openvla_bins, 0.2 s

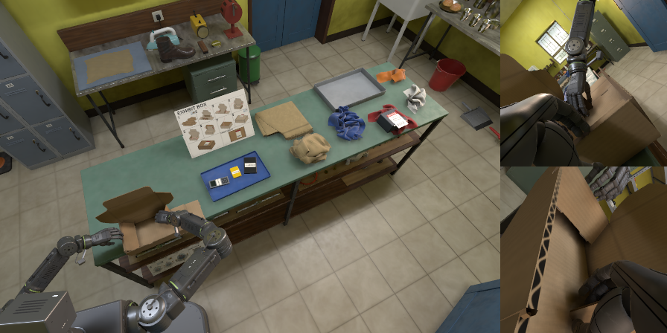R -445 285 1412, -15 25 96, -98 -13 -12, 27, tips 9 26 102, 18 68 105, 3 62 105, -10 63 102, -23 64 92. L -638 354 1293, 31 34 89, -82 56 7, 39, tips 12 -13 104, 18 -64 106, 4 -67 106, -10 -66 102, -24 -67 92. Base. Camera 2177, -1 -53 -85

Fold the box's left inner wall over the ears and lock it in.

128 123 121 128 128 128 172 130 122 127 128 128 128 129 129 128 128 129 128 128 129 128 128 128 128 128 128 128 114 128 128 128 128 128 128 128 128 128 128 128 128 128 128 128 128 128 128
